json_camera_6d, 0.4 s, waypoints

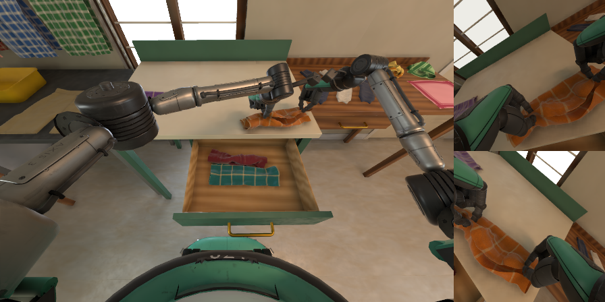R 302 -168 598, -9 65 75, -35 -73 59, 0, tips 16 39 123, 17 53 123, 6 45 63, -10 43 56, -22 42 51. L 141 -139 570, 12 55 83, 20 80 -56, 0, tips 16 -39 123, 16 -54 124, 7 -45 62, -10 -43 56, -22 -42 51. Base. Head 0 48. Camera 1294, 0 -58 -82
{"right": {"position": [0.302, -0.168, 0.598], "rotation": [-0.931, 0.211, -0.297, -0.352, -0.730, 0.585], "gripper": 0.000, "thumb": [0.016, 0.039, 0.123], "index": [0.017, 0.053, 0.123], "middle": [0.006, 0.045, 0.063], "ring": [-0.010, 0.043, 0.056], "little": [-0.022, 0.042, 0.051]}, "left": {"position": [0.141, -0.139, 0.570], "rotation": [0.973, -0.232, 0.009, 0.196, 0.803, -0.563], "gripper": 0.000, "thumb": [0.016, -0.039, 0.123], "index": [0.016, -0.054, 0.124], "middle": [0.007, -0.045, 0.062], "ring": [-0.010, -0.043, 0.056], "little": [-0.022, -0.042, 0.051]}, "base": [0.000, 0.000, 0.000], "head": [0.001, 0.839]}

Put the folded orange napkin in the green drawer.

{"right": {"position": [0.302, -0.169, 0.598], "rotation": [-0.929, 0.214, -0.300, -0.356, -0.733, 0.579], "gripper": 0.000, "thumb": [0.016, 0.048, 0.120], "index": [0.018, 0.046, 0.121], "middle": [0.006, 0.043, 0.065], "ring": [-0.011, 0.042, 0.056], "little": [-0.021, 0.041, 0.052]}, "left": {"position": [0.141, -0.137, 0.573], "rotation": [0.973, -0.232, 0.013, 0.199, 0.805, -0.559], "gripper": 0.000, "thumb": [0.016, -0.048, 0.120], "index": [0.018, -0.046, 0.120], "middle": [0.007, -0.044, 0.063], "ring": [-0.010, -0.044, 0.056], "little": [-0.021, -0.041, 0.052]}, "base": [0.001, 0.000, 0.000], "head": [0.001, 0.839]}
